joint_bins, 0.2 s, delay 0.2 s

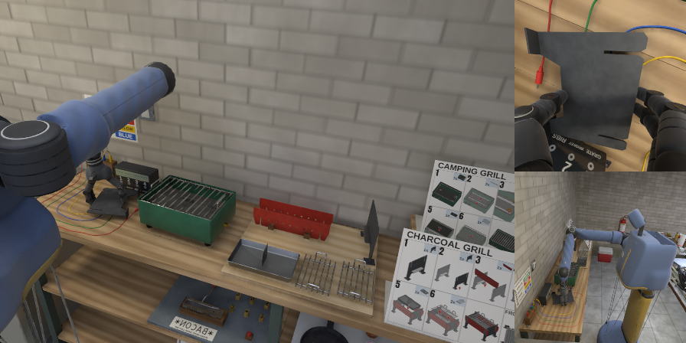R joints 95 7 -122 95 -67 1 78, 713 29 34, 2 -15 -99, -14 98 -15, 113, tips 0 -69 177, 15 67 178, -15 67 178. Torso joints 854. Base. Camera -522 -771 932, 87 10 -48, 15 -99 5

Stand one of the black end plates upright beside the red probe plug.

128 129 128 128 128 128 128 136 128 137 129 128 120 129 128 120 129 128 128 128 128
